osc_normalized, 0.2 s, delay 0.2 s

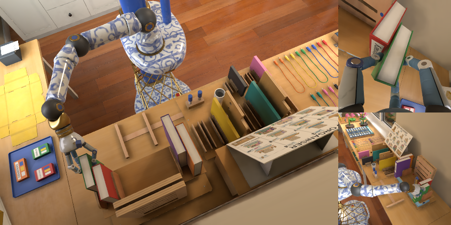R 609 -468 273, 77 1 -64, 3 -100 2, 30, tips 0 -35 146, 13 10 143, -14 10 143. Base. Camera 929 -170 1129, -42 9 -90, 39 92 -9

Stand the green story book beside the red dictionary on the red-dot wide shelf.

[-0.003, -0.002, -0.004, 0.000, 0.000, 0.000, 0.59, 0.000, -0.174, 0.075, -0.003, 0.092, 0.025, -0.008, 0.080, 0.025, 0.000, 0.000, 0.000]
